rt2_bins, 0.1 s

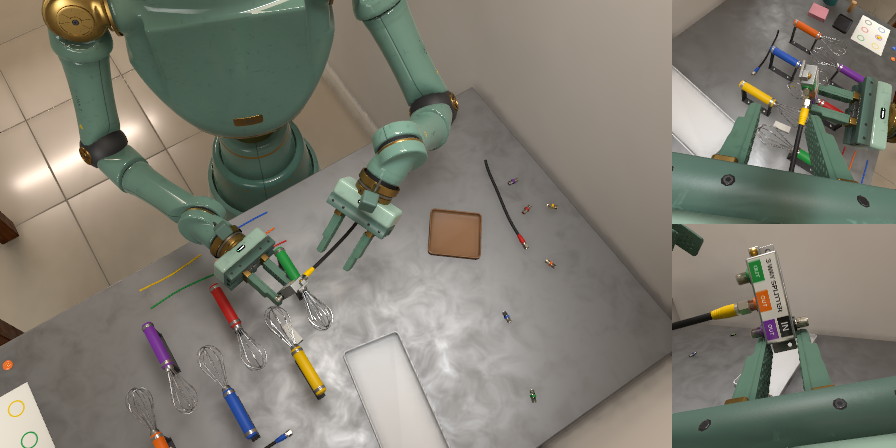R 529 13 224, 79 61 -2, 60 -78 19, 25. L 509 115 314, 51 -58 -63, -74 -67 2, 44. Base. Camera 896 43 1337, -40 7 -92, 19 98 0

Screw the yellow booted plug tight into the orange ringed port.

0 128 128 128 128 128 128 255 130 150 126 130 141 137 153 128 128 128
